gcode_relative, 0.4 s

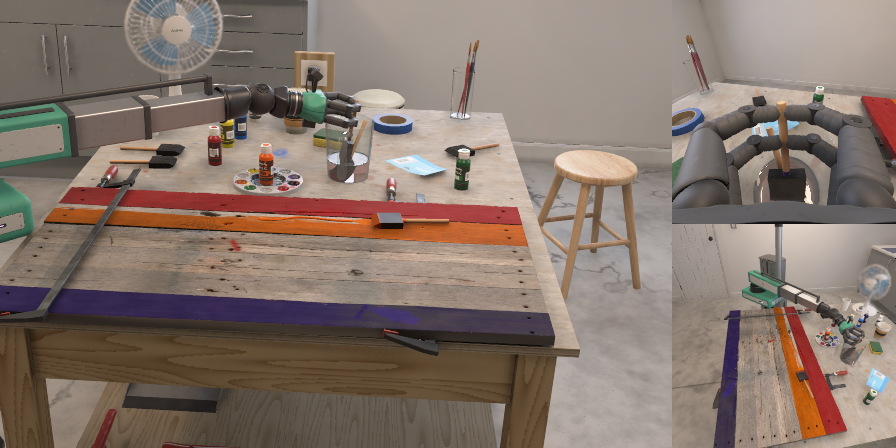R 303 989 167, 48 86 -18, 87 -49 0, 3, tips 18 -11 127, 18 8 127, -18 9 127, -18 -10 127. Camera 1855 -496 874, -67 61 -42, 67 75 3

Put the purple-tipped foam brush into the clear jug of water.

G91 G1 X0.0 Y0.0 Z0.0 A0.0 B0.0 C0.0 S8.2
M100 (thumb) 0.0 -13.0 5.2
M100 (index) 0.0 18.4 12.4
M100 (middle) 0.0 15.6 8.4
M100 (ring) 0.0 -17.7 10.5
